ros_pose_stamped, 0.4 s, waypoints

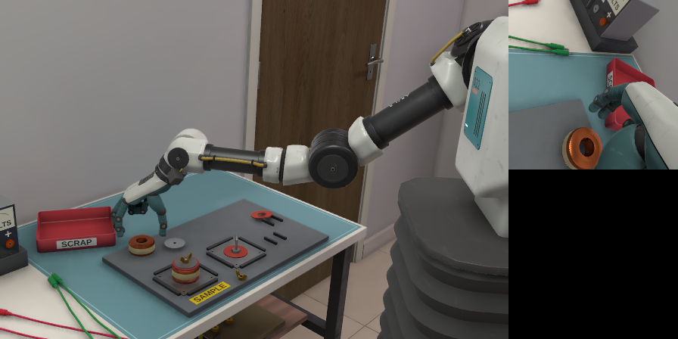R 654 -292 77, -1 0 -100, 100 7 -1, 76, tips 15 1 124, 24 92 125, 6 92 125, -10 41 65, -21 39 59. Base. Camera 370 887 719, 3 -93 -38, -100 -6 5
pose: {position: {x: 0.6543, y: -0.2922, z: 0.0770}, orientation: {x: -0.682, y: -0.731, z: 0.002, w: 0.002}}
gripper: {position: 0.0763}
thumb: {thumb_x: 0.0148, thumb_y: 0.0007, thumb_z: 0.1242}
index: {index_x: 0.0238, index_y: 0.0921, index_z: 0.1255}
middle: {middle_x: 0.0060, middle_y: 0.0919, middle_z: 0.1253}
ring: {ring_x: -0.0095, ring_y: 0.0408, ring_z: 0.0655}
little: {little_x: -0.0214, little_y: 0.0390, little_z: 0.0592}
base: {forward: 0.0000, left: 0.0000, turn_left: 0.000}

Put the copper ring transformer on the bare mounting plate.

pose: {position: {x: 0.6600, y: -0.3054, z: 0.0777}, orientation: {x: -0.706, y: -0.709, z: 0.003, w: 0.001}}
gripper: {position: 0.0751}
thumb: {thumb_x: 0.0149, thumb_y: 0.0019, thumb_z: 0.1242}
index: {index_x: 0.0233, index_y: 0.0925, index_z: 0.1254}
middle: {middle_x: 0.0070, middle_y: 0.0920, middle_z: 0.1252}
ring: {ring_x: -0.0095, ring_y: 0.0408, ring_z: 0.0656}
little: {little_x: -0.0213, little_y: 0.0391, little_z: 0.0593}
base: {forward: 0.0000, left: -0.0001, turn_left: 0.000}
